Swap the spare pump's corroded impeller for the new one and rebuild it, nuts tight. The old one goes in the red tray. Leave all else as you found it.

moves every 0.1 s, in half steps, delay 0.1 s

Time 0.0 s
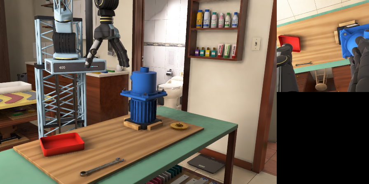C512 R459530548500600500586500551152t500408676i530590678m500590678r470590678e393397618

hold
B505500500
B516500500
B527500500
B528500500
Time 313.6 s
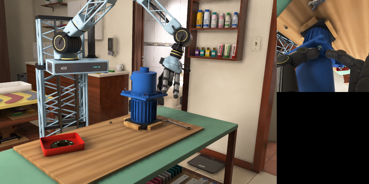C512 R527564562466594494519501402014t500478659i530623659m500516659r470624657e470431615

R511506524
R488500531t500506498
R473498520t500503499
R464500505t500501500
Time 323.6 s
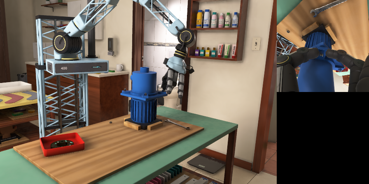C512 R531565565466594494519500402013t500480658i530623658m500517660r470624657e472432616

R461502501t500499500
R460504500t500499500m500495498
R478502484m500494498
R499502466
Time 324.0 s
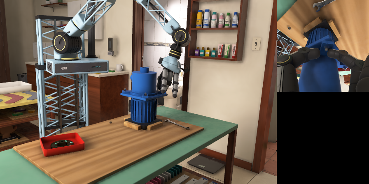C512 R524565566466594494519500402014t500481658i530623658m500519661r470624657e469428617

R519500468m500499500
R529500489m500501500
R536500501m500501501
R542502503
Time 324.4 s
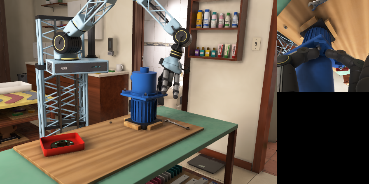C512 R526565562466594494519501402014t500479659i530623658m500516659r470624657e470431615

R528504517t500505498
R501504532t500506498
R479500528t500504499
R470498510t500501500
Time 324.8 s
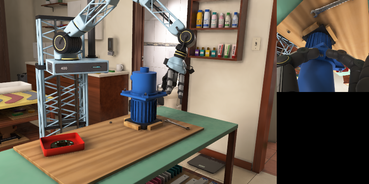C512 R531565565466594494519501402013t500481657i530623658m500517660r470624657e472433616

R457502499t500499500
R450502497m500494499
R475502483t500499500
R502502466m500496499
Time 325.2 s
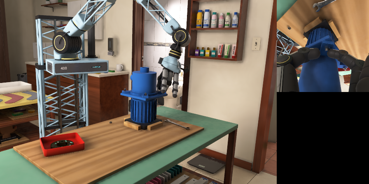C512 R524565566466594494519500402014t500481657i530623658m500519661r470624657e469428617

R520500470m500499500
R529500489m500501500
R536500501
R544502505t500501500
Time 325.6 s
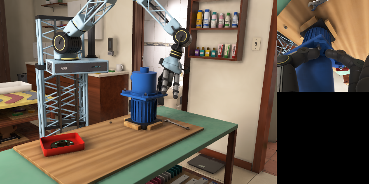C512 R525565561466594494519501402013t500480658i530623658m500516660r470624657e470431615

R541504525t500503499m500501500
R532506546t500505497
R518506544t500506497
R479502516t500503498
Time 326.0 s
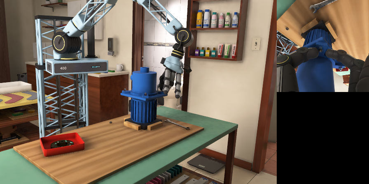C512 R530565565467594494520501402014t500479659i530623658m500517660r470624657e471432616

R455498496t500501500
R449500498m500493499
R464496499t500499501m500492499
R481486494m500494499
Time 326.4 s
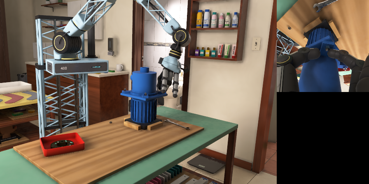C512 R524565567466594493520500402015t500482657i530623658m500520661r470624657e469428618

R491488492m500498499
R499494498m500501500
hold
hold
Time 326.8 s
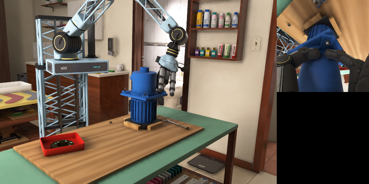C512 R522563566466594494519500402010t500481658i530623658m500515660r470624657e467426618

R498490501t500499499m500502500
R502480506500496500500t500495499m500505500
R514474525498484497500t500495500m500506500
R525480546498470494500
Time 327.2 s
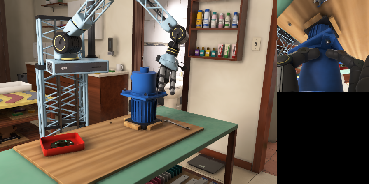C512 R522561566466594493520500402014t500480658i530623658m500518660r470624657e466425618

R533498568498458491500
R534520579498450491500
R526542578498450491500e497488530
R510556570500452490500
